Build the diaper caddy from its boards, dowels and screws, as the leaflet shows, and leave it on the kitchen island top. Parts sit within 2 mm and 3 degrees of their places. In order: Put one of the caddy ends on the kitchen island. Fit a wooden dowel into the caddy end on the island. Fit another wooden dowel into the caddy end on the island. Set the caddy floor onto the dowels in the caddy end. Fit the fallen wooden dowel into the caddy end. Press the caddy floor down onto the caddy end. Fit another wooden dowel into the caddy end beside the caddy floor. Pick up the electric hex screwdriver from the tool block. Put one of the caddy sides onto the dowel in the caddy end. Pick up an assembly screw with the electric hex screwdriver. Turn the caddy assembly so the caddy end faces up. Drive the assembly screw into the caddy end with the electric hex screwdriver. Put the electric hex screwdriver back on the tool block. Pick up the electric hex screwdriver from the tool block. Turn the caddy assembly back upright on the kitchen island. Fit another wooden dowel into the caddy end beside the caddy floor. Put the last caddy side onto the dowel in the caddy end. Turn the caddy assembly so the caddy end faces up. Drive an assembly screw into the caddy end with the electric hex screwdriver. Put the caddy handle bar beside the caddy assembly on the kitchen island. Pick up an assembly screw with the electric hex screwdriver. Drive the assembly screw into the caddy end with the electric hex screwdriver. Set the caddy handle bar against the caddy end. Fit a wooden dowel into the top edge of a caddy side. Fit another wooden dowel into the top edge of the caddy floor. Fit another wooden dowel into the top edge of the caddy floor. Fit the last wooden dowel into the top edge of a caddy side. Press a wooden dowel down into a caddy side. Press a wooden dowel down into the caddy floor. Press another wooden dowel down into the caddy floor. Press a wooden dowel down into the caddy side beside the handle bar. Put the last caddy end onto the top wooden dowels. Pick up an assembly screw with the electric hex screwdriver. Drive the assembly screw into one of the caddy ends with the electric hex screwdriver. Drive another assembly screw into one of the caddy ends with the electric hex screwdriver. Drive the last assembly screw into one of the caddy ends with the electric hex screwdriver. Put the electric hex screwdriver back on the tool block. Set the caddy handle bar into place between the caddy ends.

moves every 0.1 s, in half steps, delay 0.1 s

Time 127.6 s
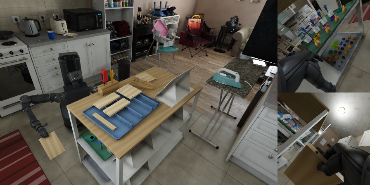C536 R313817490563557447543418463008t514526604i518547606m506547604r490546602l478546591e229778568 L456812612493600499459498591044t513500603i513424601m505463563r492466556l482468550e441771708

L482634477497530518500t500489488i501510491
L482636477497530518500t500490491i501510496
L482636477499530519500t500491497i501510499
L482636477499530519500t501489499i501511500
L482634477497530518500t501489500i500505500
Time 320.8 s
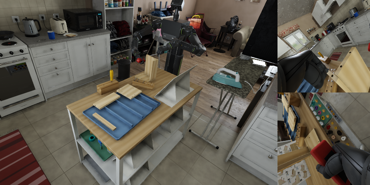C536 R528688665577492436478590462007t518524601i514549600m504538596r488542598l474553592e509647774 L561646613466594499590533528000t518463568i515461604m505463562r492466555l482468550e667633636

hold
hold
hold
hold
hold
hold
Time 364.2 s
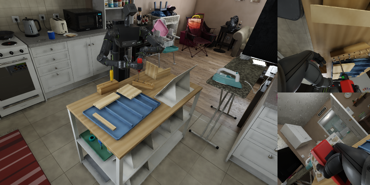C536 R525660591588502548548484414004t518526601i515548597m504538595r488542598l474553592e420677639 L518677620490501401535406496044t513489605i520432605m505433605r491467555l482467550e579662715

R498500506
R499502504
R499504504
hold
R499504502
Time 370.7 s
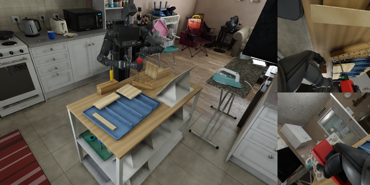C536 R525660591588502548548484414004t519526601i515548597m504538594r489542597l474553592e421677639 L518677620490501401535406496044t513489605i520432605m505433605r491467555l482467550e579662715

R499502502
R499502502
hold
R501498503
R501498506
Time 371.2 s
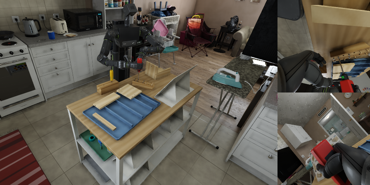C536 R525660591588502548548484414004t519526601i515548597m504538594r489542597l475553592e421677639 L518677620490500401535406496044t513489605i520432605m505433605r491467555l482467550e579662715

hold
R501496506
R502494504
R501496506
R499500504
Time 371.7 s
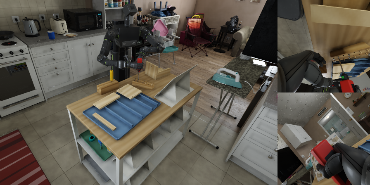C536 R525660591588502548548484414004t518526601i515548597m504538594r489542597l474553592e421677639 L518677620490501401535406496044t513489605i520432605m505433605r491467555l482467550e579662715

R499502504
R499504504
hold
R501504503
hold
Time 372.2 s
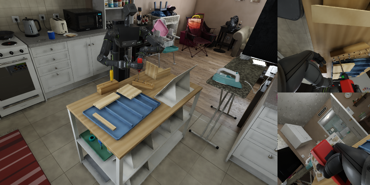C536 R525660592587502548548483414004t519526601i515548597m504538594r489542597l475553592e421677639 L518677620490500401535406496044t513489605i520432605m505433605r491467555l482467550e579662715

hold
R499500502
R499494502
R499478502
R499460504
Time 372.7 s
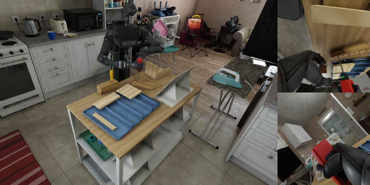C536 R525660591587503548548484414004t518526601i515548597m504538594r489542597l475553592e421677639 L518677620490501401535406496044t513489605i520432605m505433605r491467555l482467550e579662715

R499442504
R498432506
R498432503
R499440502
R499454502
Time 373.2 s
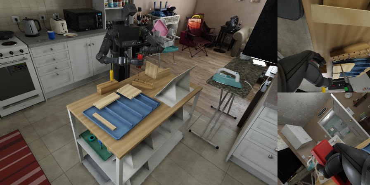C536 R525648592588502548548485414004t519526601i515548597m504538594r489542597l474553592e418670634 L518677620490500401535406496044t513489605i520432605m505433605r491467555l482467550e579662715

R501468503
hold
hold
hold
hold
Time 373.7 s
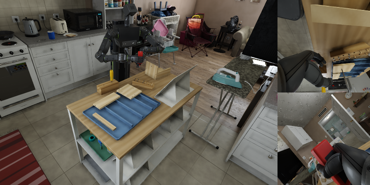C536 R525644591588502548548485414004t519526601i515548597m504538594r489542597l474553592e418668633 L518677620490501401535406496044t513489605i520432605m505433605r491467555l482467550e579662715

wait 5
R501510503
R502524504497500501500
R503544502
R503556502496500502500
R503556502
R502548501e513524516
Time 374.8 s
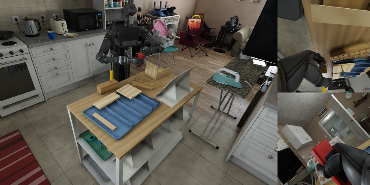C536 R526651591588503548548484414004t519526601i515548597m504538594r489542597l474553592e420673636 L518677620490501401535406496044t513489605i520432605m505433605r491467555l482467550e579662715

R501536503e509516511
R501524503e507510507
Re505506503
hold
hold
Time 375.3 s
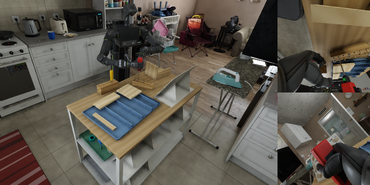C536 R526658591588503548548483414004t519526601i515548597m504538594r489541597l474553592e421676638 L518677620490501401535406496044t513489605i520432605m505433605r491467555l482467550e579662715

hold
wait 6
R501500503497500501500
R499502502
R499504502
R498504503
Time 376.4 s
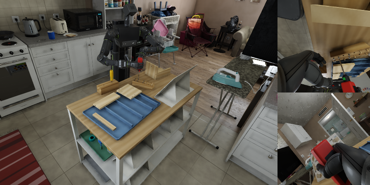C536 R526659591588504548548483414004t519526601i515548597m504538594r489541597l474553592e421677638 L518677620490501401535406496044t513489605i520432605m505433605r491467555l482467550e579662715

R499504504
R499504504
R501504503
R501504503
R501504503
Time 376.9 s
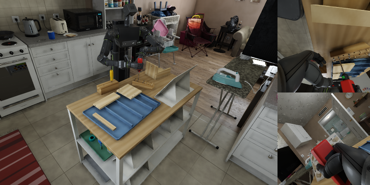C536 R526660591588504548548483414004t519526601i515548597m504538594r489541597l474553592e422677639 L518677620490501401535406496044t513489605i520432605m505433605r491467555l482467550e579662715

hold
hold
hold
hold
hold
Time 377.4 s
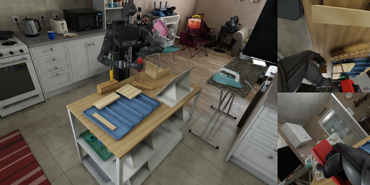C536 R526660591588504548548483414004t519526601i515548597m504538594r489541597l474553592e422677639 L518677620490500401535406496044t513489605i520432605m505433605r491467555l482467550e579662715

hold
hold
hold
hold
hold
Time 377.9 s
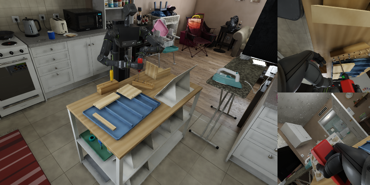C536 R526660591588504548548483414004t519526601i515548597m504538594r489541597l475553592e422677639 L518677620490500401535406496044t513489605i520432605m505433605r491467555l482467550e579662715

R501496503
R501490503
R499474502
R499456502
R499440504
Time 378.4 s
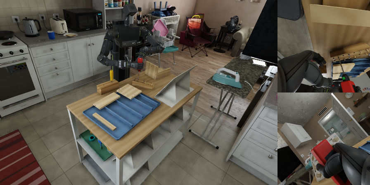C536 R526657591588504548548483414004t519526601i515548597m504538594r489541597l474553592e421676638 L518677620490501401535406496044t513489605i520432605m505433605r491467555l482467550e579662715

R499432504e488462475
R499434504e491460474
R499440502e492464477
R501454503e497474483
R499468504e498482489
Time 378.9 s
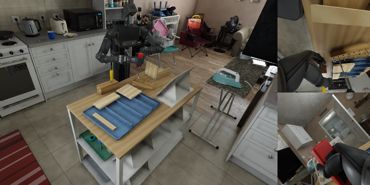C536 R526645591588504548548483414004t519526601i515548597m504538594r489541597l474553592e419669633 L518677620490501401535406496044t513489605i520432605m505433605r491467555l482467550e579662715

R499480504e502490494
Re502494497
hold
hold
hold
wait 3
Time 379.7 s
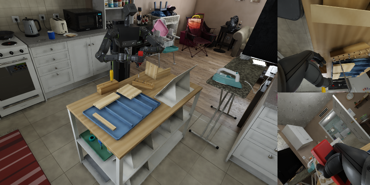C536 R526643591588504548548483414004t519526601i515548597m504538594r489541597l474553592e418667632 L518677620490501401535406496044t513489605i520432605m505433605r491467555l482467550e579662715

hold
L505500506505492511500t500498500i500502500m500502500
L512500508510484524500t500493499i500504500m500503499
L523498513516470540500t500498500i500502500m500501500
L535494517519462550500t500491499i500504500m500504499l500500499
L546486525522454556500t500502500i500499500m500499500l501500500
L556478529523452558500m500499500
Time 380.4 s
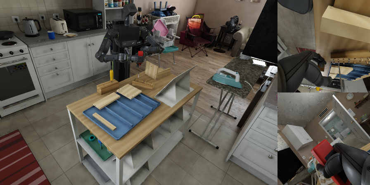C536 R526643591588504548548483414004t519526601i515548597m504538594r489541597l474553592e418667632 L522677622506510401557418495035t513483604i520436605m505436605r491467555l482467550e579665719

L561470535526450557500
L565466536528448554500
L570462536530446552500
L570464536531444550500
L568468532529444549500e520478514
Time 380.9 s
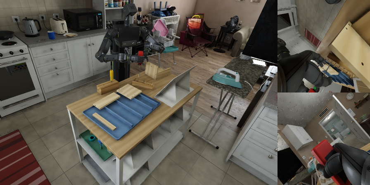C536 R526643591588504548548483414004t519526601i515548597m504538594r489541597l474553592e418667632 L537672629532538413585447509040t513486604i520434605m505434605r492467555l483467550e583665724

L561476525526444550500e528458512
L552488516524444550500e528456509
L540498508522442552500e517472504
L526510501521444554500e508482498
L513516495518446554500e499496494
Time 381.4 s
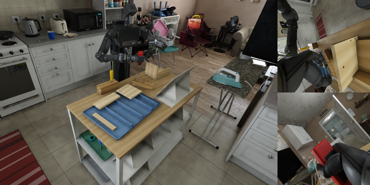C536 R526643591588504548548483414004t519526601i515548597m504538594r489541597l474553592e418667632 L549669634543567440589477539040t513486604i520434605m505434605r492467555l483467550e587658726

L508516496516452547500
L506510499512460540500
L506502502507470529500
L505498503505480521500
L505496503502488511500
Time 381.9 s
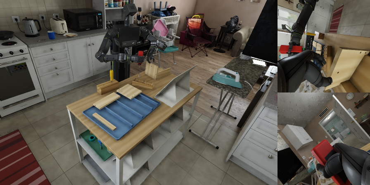C536 R526643591588504548548483414004t519526601i515548597m504538594r489541597l474553592e418667632 L551673633535585460577498564040t513486604i520434605m505434605r492467555l483467550e586660726

hold
hold
hold
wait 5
L503506499
L506516495
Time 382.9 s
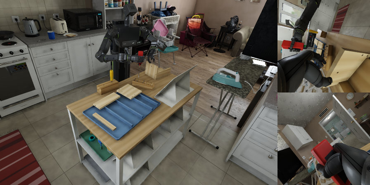C536 R526643591588504548548483414004t519526601i515548597m504538594r489541597l474553592e418667632 L551672634534586462575500566040t513486604i520434605m505434605r492467555l483467550e586660726

L512530489
L515538486
L515538486
L512532489
L508524491
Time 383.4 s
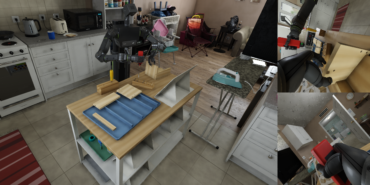C536 R526643591588504548548483414004t519526601i515548597m504538594r489541597l474553592e418667632 L554679631533586463575500566040t513486604i520434605m505434605r492467555l483467550e585662726

L506516495
hold
hold
hold
hold
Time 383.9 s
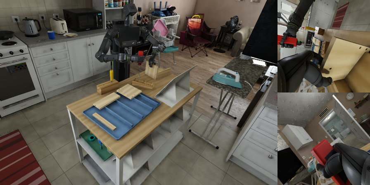C536 R526643591588504548548483414004t519526601i515548597m504538594r489541597l474553592e418667632 L555682629534586462575500566040t513486604i520434605m505434605r492467555l483467550e585663726

Lt500495500i500504500m500504500
hold
Li500504500m500504500
Lt500496500i500504500m500504500
Li500504500m500504500
Lt499497500i500504500m500504500
